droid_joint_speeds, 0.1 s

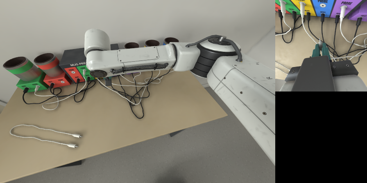R joints 20 82 -93 104 64 -82 69, 893 248 131, 32 9 -94, 28 -96 0, 12. Torso joints 434. Base. Head -14 54. Camera 513 177 495, 56 -15 -81, -25 -97 0

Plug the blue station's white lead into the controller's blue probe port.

[-0.49, -0.01, 0.05, -1.13, 0.05, 0.09, 0.00, 1.00, -0.002, 0.000, 0.000, 0.00, 0.00, 0.00]
